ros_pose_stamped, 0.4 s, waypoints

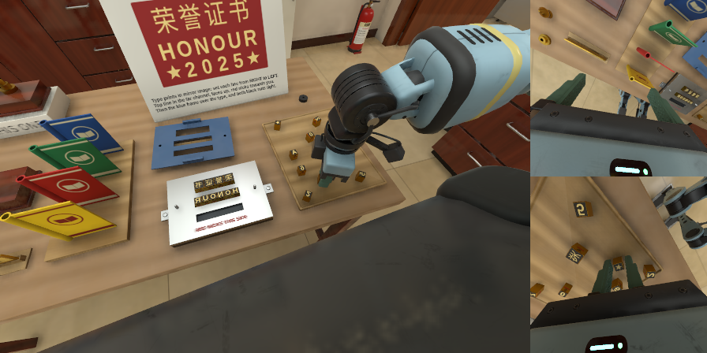R 383 -236 31, 0 0 -100, -85 53 0, 23. L 450 350 233, 0 0 -100, 20 -98 0, 110. Base. Head -20 58. Camera 201 -24 426, 49 -18 -85, -35 -94 0
right_pose: {position: {x: 0.3834, y: -0.2356, z: 0.0311}, orientation: {x: -0.486, y: 0.874, z: -0.002, w: 0.001}}
right_gripper: {position: 0.0233}
left_pose: {position: {x: 0.4500, y: 0.3498, z: 0.2333}, orientation: {x: -0.995, y: -0.101, z: -0.001, w: 0.002}}
left_gripper: {position: 0.1100}
base: {forward: 0.0000, left: 0.0000, turn_left: 0.000}
head: {pan: -0.353, tilt: 1.015}

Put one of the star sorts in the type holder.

right_pose: {position: {x: 0.3835, y: -0.2355, z: 0.0309}, orientation: {x: -0.486, y: 0.874, z: -0.002, w: 0.002}}
right_gripper: {position: 0.0105}
left_pose: {position: {x: 0.4503, y: 0.3491, z: 0.2330}, orientation: {x: -0.995, y: -0.095, z: 0.000, w: 0.001}}
head: {pan: -0.352, tilt: 1.014}
